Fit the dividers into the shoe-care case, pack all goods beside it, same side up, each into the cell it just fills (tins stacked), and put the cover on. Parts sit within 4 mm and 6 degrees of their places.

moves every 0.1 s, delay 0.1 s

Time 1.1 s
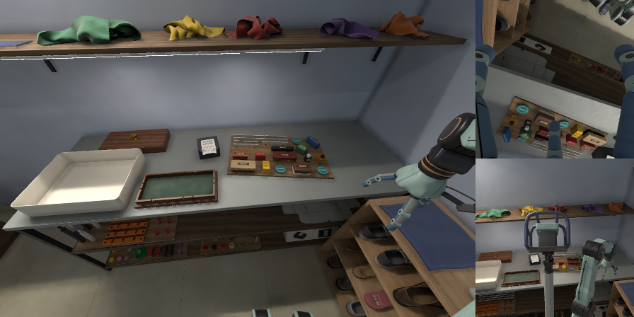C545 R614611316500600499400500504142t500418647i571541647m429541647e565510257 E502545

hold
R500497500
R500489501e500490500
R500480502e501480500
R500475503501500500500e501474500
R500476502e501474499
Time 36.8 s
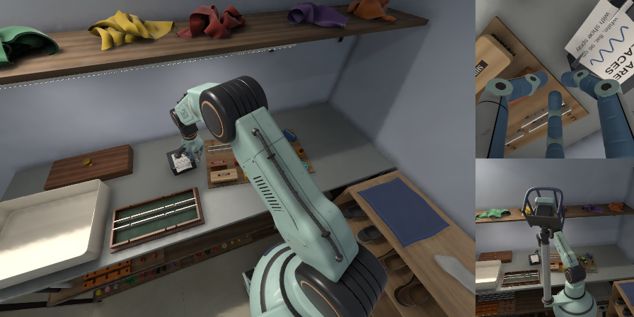C553 R453659378500600501451499587020t500482647i515509646m485509647e499549321 E481553

R531501552500517500500
R529500548500516500500
R523501538500513500500
R515501525500508500500
R507500512500504499500
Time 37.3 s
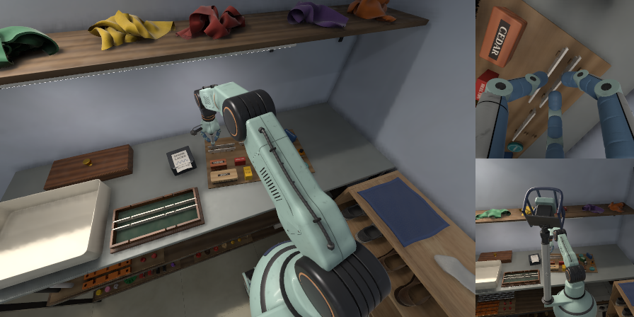C553 R468660404499600499479500598020t500482647i515509646m485509647e507564333 E482553

hold
R500500500501500500500
hold
hold
R498513498
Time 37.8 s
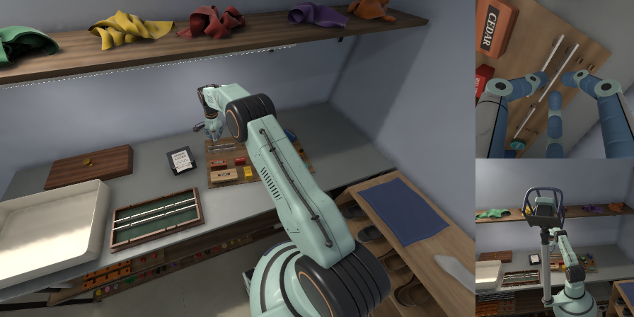C553 R470660407500600500483500599020t500482647i515509646m485509647e508566335 E482553

R496526497
R495538496
R495541496
R497534498
R499521500
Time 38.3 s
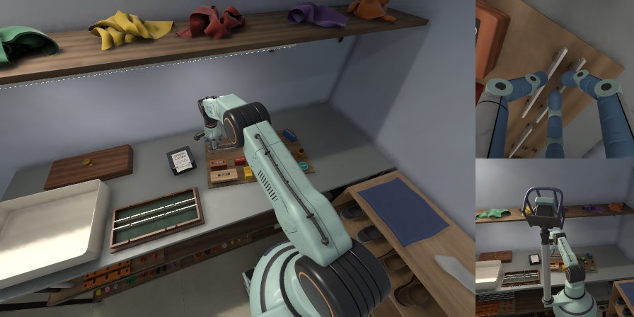C553 R468675405500600500483500598020t500482647i515509646m485509647e505574337 E481553

R500509500
hold
R500500500
hold
Rt500505500i496498500m504497500
hold
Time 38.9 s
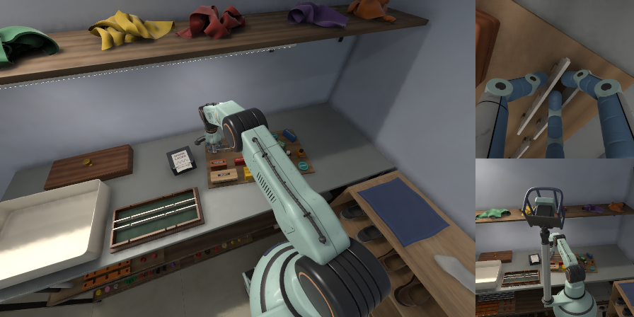C553 R468680405500600500483500598020t500482647i515509646m485509647e505578337 E481553

Rt500505500i496497500m504497500
Rt500505500i496497500m505497500
Rt500505500i496497500m505497500
Rt500501500i496497500m505497500
Rt500500499i495497499m500500499
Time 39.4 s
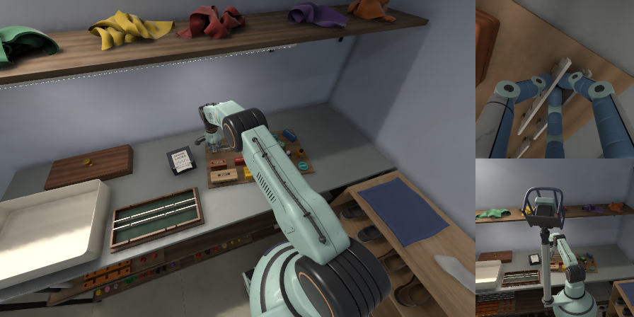C553 R468680405500600500483500598007t500488647i510506647m490506647e505578337 E481553

Ri495497499
Rt500507497i495497497m507495496
Rt500516492i487491490m517489490
Rt500522487i479486482m525485482
Rt500523486i477485480m524485480
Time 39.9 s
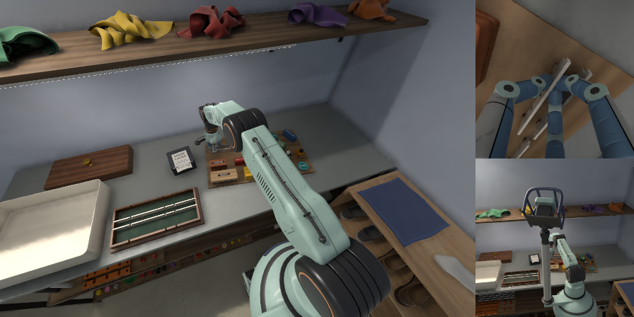C553 R468680405500600500483500598001t500489647i506504646m494504646e505578337 E481553

R500498500t500522487i476486480m524485480
R500489500
R500478500
R500466500
R500459498
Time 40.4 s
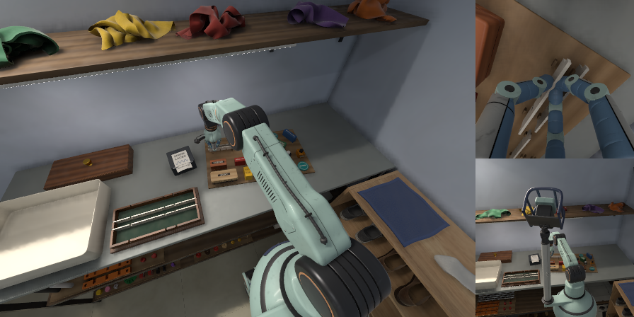C553 R468675405500600500483500598000t500490646i505504646m495504645e505574336 E482553

R497458492500497500500
R492464483500491500500
R484480465500482500500
R477495449499475499500
R474501442499472499500
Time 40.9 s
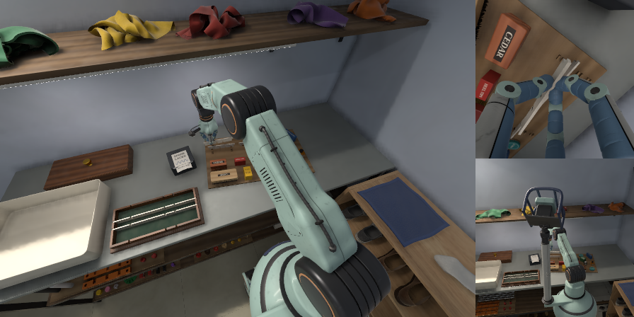C553 R464657397499600501468499595000t500490646i505504646m495504645e505557329 E481553

R474501441500471500500
R474501441500470500500
R474501441499470500500
R474502442499472500500
R474502441499471500500
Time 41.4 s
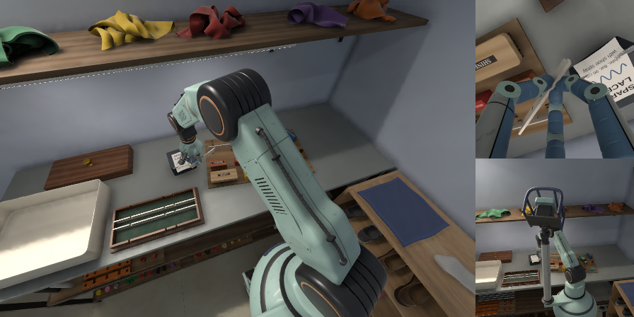C553 R450657365500600500423500564000t500490646i505504646m495504645e498542314 E481553

R474501441500471500500
R475501443500471500500
R474501442499471500500
R474502442499472500500
R474501442500471500500
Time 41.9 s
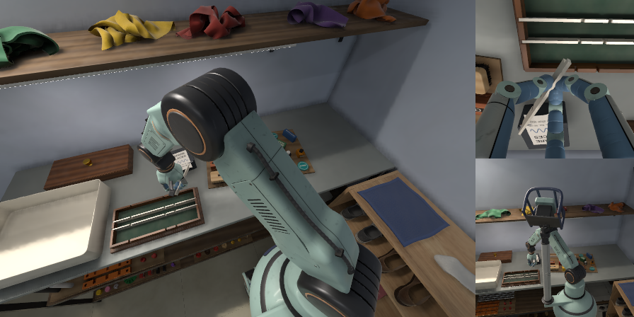C553 R436658333500600500401500513000t500490646i505504646m495504645e490536299 E481553

R476501445500472500500
R481501457499479500500
R488501472499487500500
R494500486499493500500
R498500496
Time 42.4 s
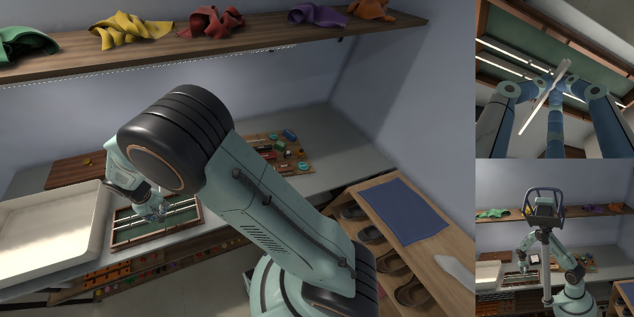C553 R425659307500600500405500470000t500490646i505504646m495504645e483535286 E482553

hold
hold
hold
hold
R500506501501500499500
R501514501502501498500
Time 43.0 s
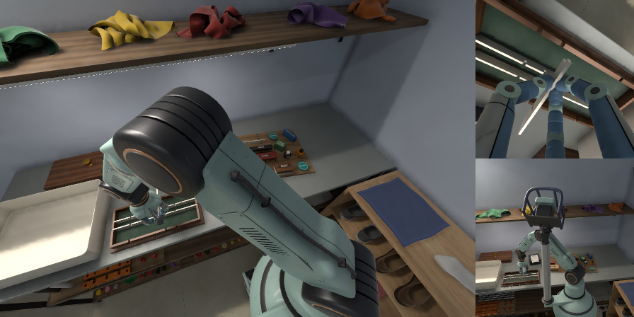C553 R424659306500600500405500468000t500490646i505504646m495504645e483535286 E481553

R501520501
R500523500
R500521500
R500517500
R500509500
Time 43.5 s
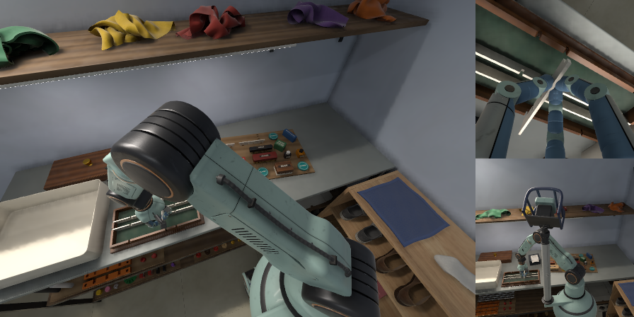C553 R425669306502600501405502469000t500490646i505504646m495504645e478541287 E481553

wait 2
R500500500
hold
R500501500
R500503500
R500504500
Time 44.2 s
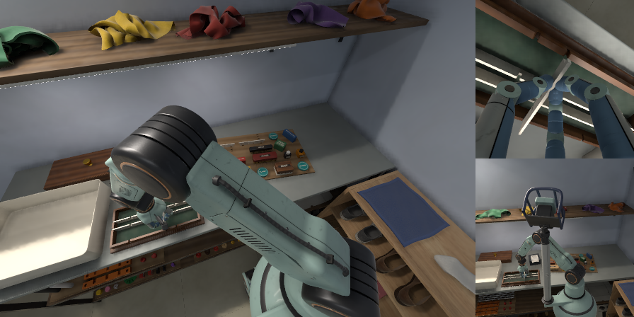C553 R425672306502600501405502469000t500490646i505504646m495504645e477542288 E482553

R499504500
R500505500
R500505500
R500505500
R500504500
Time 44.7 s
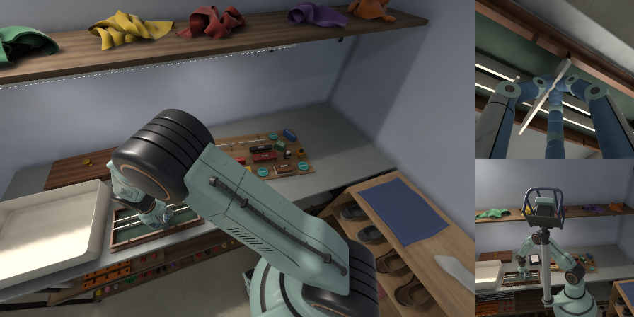C553 R424674306502600501405502469000t500490646i505504646m495504645e476544288 E481553

R500503500
R500502500
R500502500
R500503500
R500503500
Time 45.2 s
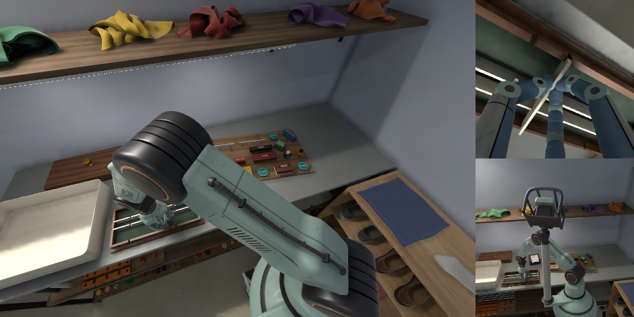C553 R425676306502600501405502469000t500490646i505504646m495504645e475545288 E481553

R500503501
R500504501
R500504501
hold
R500501501
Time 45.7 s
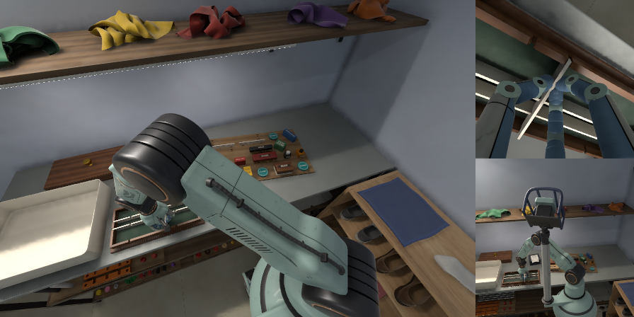C553 R425678306502600501405502469000t500490646i506504646m495504645e475546289 E481553

hold
hold
R500501500
hold
R500500499
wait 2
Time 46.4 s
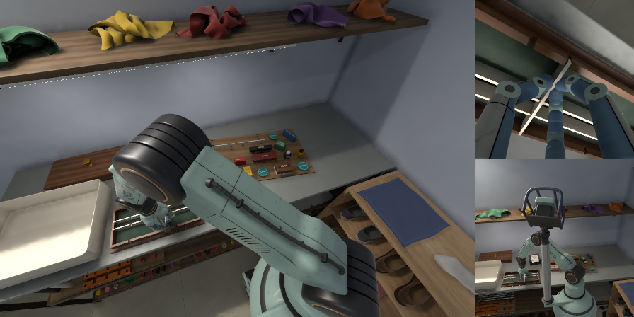C553 R425678306502600501405502469000t500490646i505504646m495504645e475546288 E482553

hold
Rt500511494i487492491m513492491
Rt500500499i499500500m501500500
Rt500498500i502501500m498501500
Rt500496500i503502500m497502500
Ri503501499m497501499
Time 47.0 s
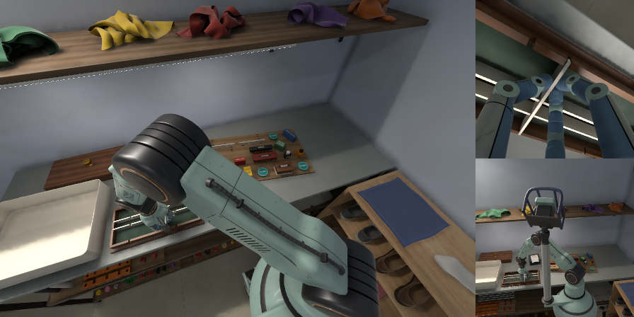C553 R425678306502600501405502469004t500488647i507506647m494506646e475546288 E481553

hold
Rt500501500
Rt500501500
R500494500t500497500i505503501m494503501
R500484500t500496500i506503501
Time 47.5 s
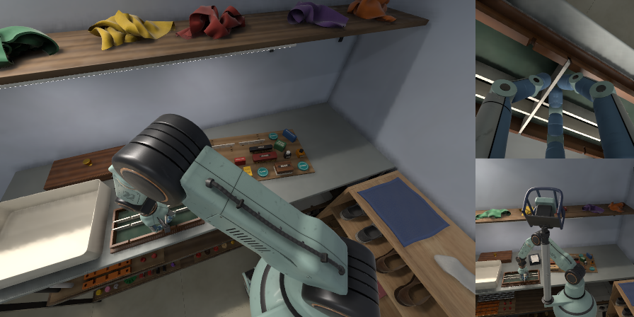C553 R425678306502600501405502469009t500486646i510507646m491507645e475546288 E481553

R508476509500499500500t500496500m495502501
R521475524500498500500
R532481537500497500500t500498500i503501500m497501500
R539490545500496500500
R541496548500495500500
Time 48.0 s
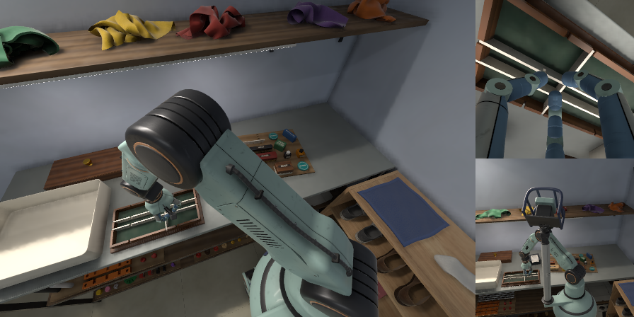C553 R433667315501600501406502467021t500481646i516510647m485509646e483538292 E482553

R542498548500495499500
R542498548500496499500
R542498548501496500500
R542498548501495500500
R541498548500495499500
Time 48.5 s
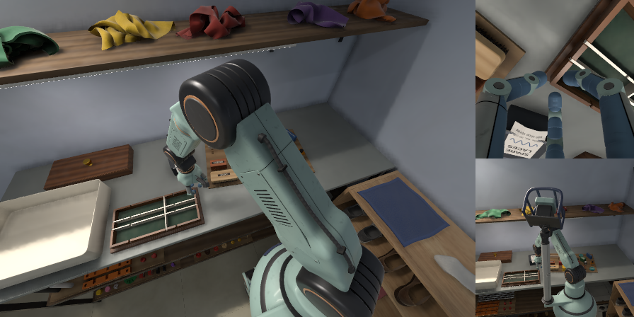C553 R456665342501600501409501459024t500480647i518510646m483510646e497535306 E482553

R542498549500496499500
R541498548501496500500
R542498548501495500500
R542498548500495499500
R542498548500496499500
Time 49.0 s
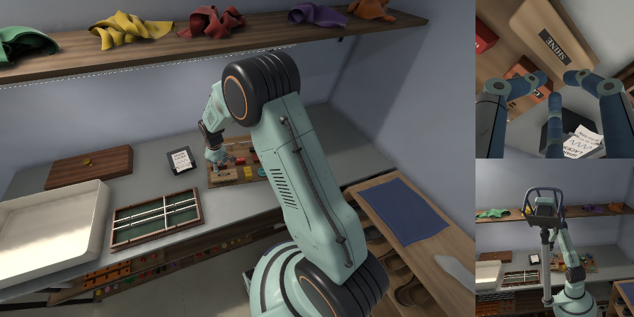C553 R479664369500600500413500450024t500480647i518510646m483510646e510537319 E481553

R542498549501496500500
R542498548501496500500
R542498548500495500500
R542498548500495500500
R541498548501496499500
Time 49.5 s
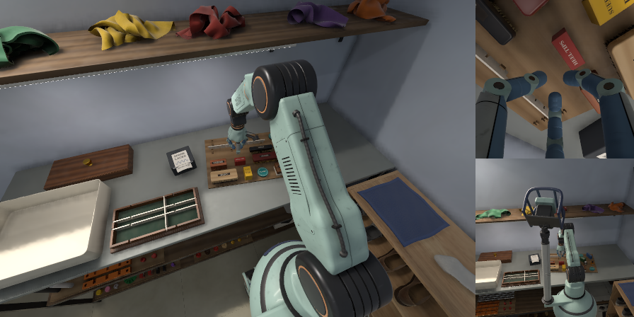C553 R502663396500600500418500443024t500480647i518510646m483510646e523546331 E481553

R542498548501496499500
R541498547500496500500
R535498540501496500500
R525499529501497500500
R515499517
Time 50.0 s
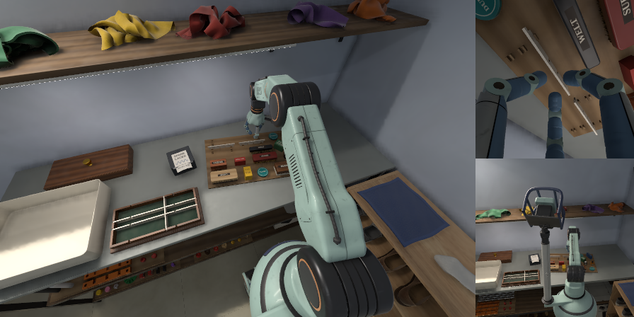C553 R523662420500600499423499437024t500480647i518510646m483510646e535563342 E481553

R505500507
hold
hold
hold
R502511499
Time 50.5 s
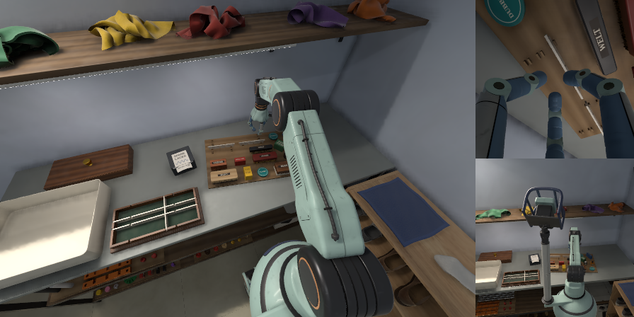C553 R527662425500600500423500436024t500480647i518510646m483510646e537568345 E482553

R505523498
R506534498
R505538498
R503531499
R501518500
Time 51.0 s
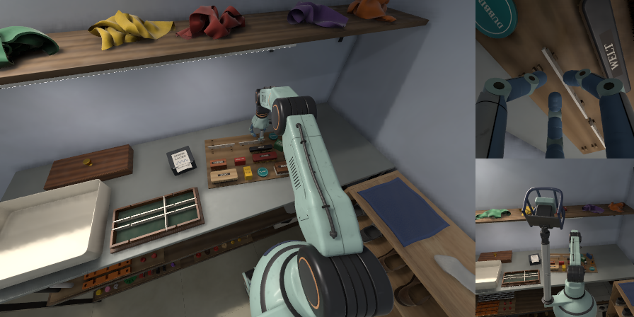C553 R530675424500600499423499436024t500480647i518510646m483510646e538575347 E481553

R500509499
hold
hold
hold
Rt500505500i496498500m503498500
hold
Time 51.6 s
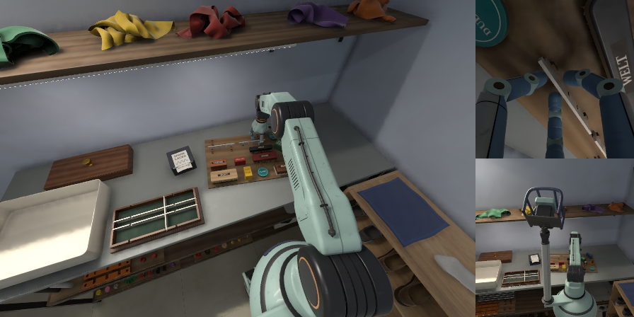C553 R530680424500600500423500436024t500480647i518510646m483510646e538577347 E481553

Rt500505500i496497500m503498500
Rt500505500i496497500m504498500
Rt500505500i496497500m504498500
Rt500505500i495498500m504498500
Rt500505500i495498500m504497500
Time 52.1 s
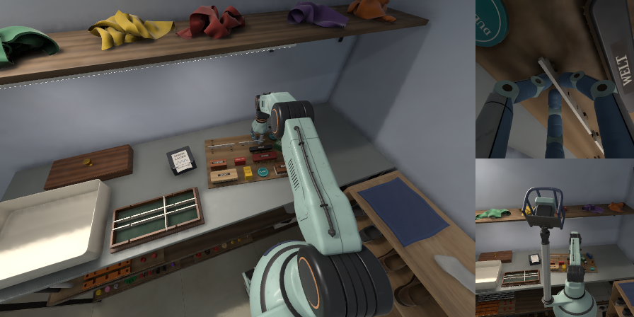C553 R530680424500600500423500436010t500489647i512507647m488507646e538577347 E481553

Rt500500499i500500499m504497500
Rt500499500i500500499m504497500
Rm505498500
Rm503499500
Rt500508496i489493494m510495494
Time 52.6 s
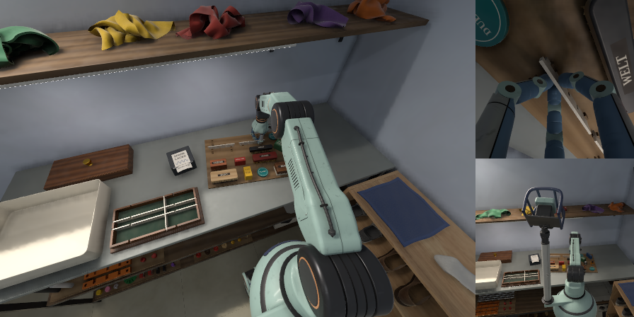C553 R530680424500600500423500436006t500490647i512507647m493504647e538577347 E481553

Rt500516491i479488487m519490486
Rt500520487i473485480m524487479
R500494500
R500484500i475486481
R499472499500501500500
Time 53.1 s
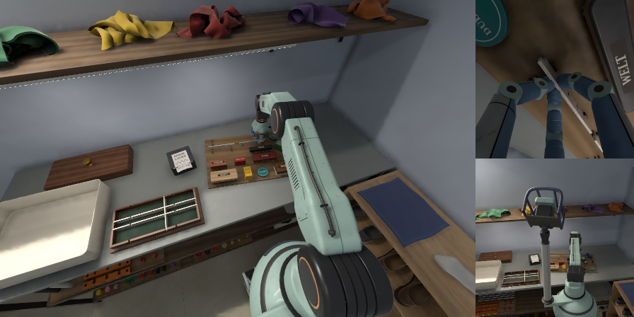C553 R530679424500600500423500436000t500493645i510505646m495502645e538577347 E481553

R496463496500502500500
R486468484500506500500
R472484467500512500500
R463496454499516500500
R460500451499517500500
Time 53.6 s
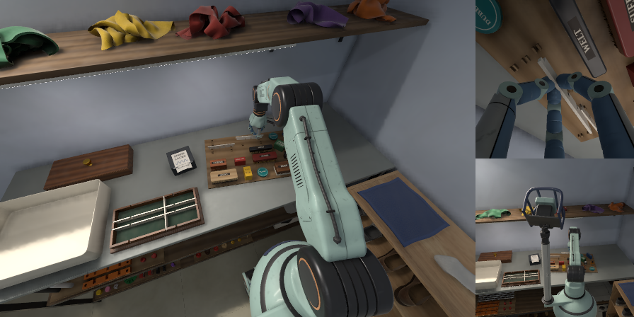C553 R523665416500600501417500444000t500493645i510505646m495502645e534559341 E481553

R459501451499517500500
R459501450499518500500
R459501450499518501500
R459501451499518501500
R459501452499518500500
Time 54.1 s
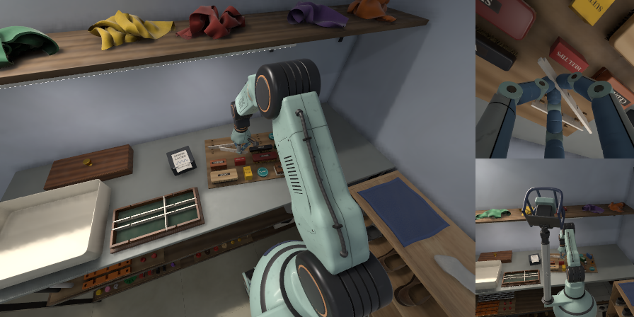C553 R501666389500600500403500474000t500493645i510505646m495502645e522543329 E481553

R458501451499518500500
R459501451500517501500
R460501451499517501500
R460501452499518501500
R460502452499518501500
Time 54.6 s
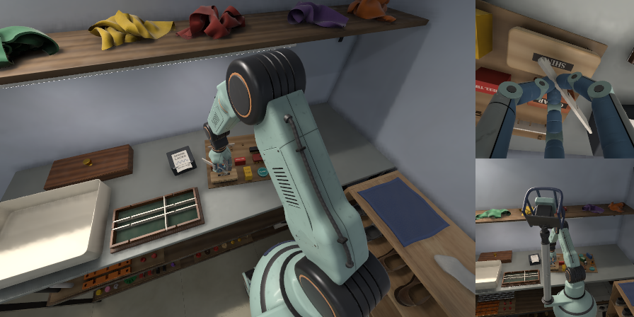C553 R479666362500600500400500507000t500493645i510505646m495502645e510535317 E482553

R459501450499518500500
R460501452499517500500
R459501451499518501500
R459501451499518501500
R459501451499518501500
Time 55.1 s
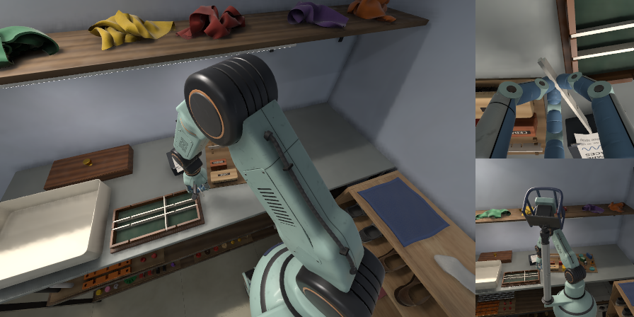C553 R457667335500600500408500540000t500493645i510505646m495502645e496533303 E482553

R460501452499518501500
R467501460499515501500
R475501470499511500500
R485500482499506500500
R494500493
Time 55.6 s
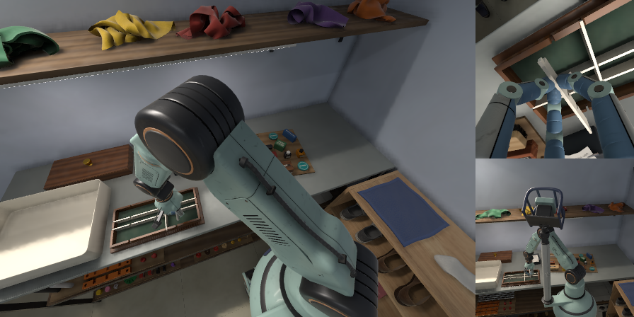C553 R438667312501600500424500565000t500493645i510505646m495502645e486535291 E482553

R499500499500501501500
hold
hold
R500508501500501502500
R500514502500502503500
